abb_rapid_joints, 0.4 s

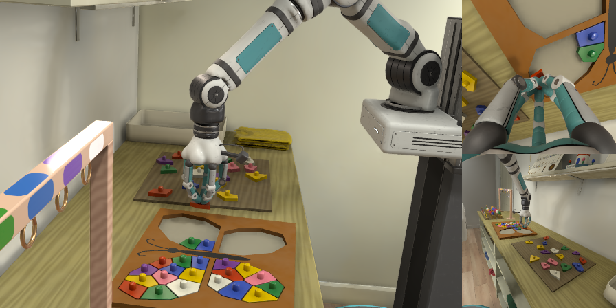R joints -30 49 85 0 47 20, 591 307 844, 0 -1 -100, 98 18 0, 9, tips 0 -10 147, 11 -3 147, 8 11 146, -8 11 146, -11 -3 146. Torso joints 677. Base. Camera 493 1521 1313, 3 -96 -28, -100 -5 7
MoveAbsJ [-30.1,48.8,84.6,-0.5,46.5,20.1], vmax, fine, tool0;
g_MoveTo 8.9;
Set_thumb [0.0,-10.2,146.7];
Set_index [10.9,-3.2,146.9];
Set_middle [8.0,10.8,146.0];
Set_ring [-7.9,11.2,146.2];
Set_little [-10.9,-3.4,146.2];
Set_torso [676.8];
Set_base [0.0,0.0,0.0];

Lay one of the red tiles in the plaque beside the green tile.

MoveAbsJ [-33.0,56.3,70.6,0.1,53.0,39.8], vmax, fine, tool0;
g_MoveTo 0.0;
Set_thumb [0.0,3.3,138.5];
Set_index [-8.1,2.7,134.8];
Set_middle [-3.0,-3.3,135.0];
Set_ring [3.8,-3.0,135.2];
Set_little [6.1,2.2,134.8];
Set_base [-0.1,-0.1,0.0];
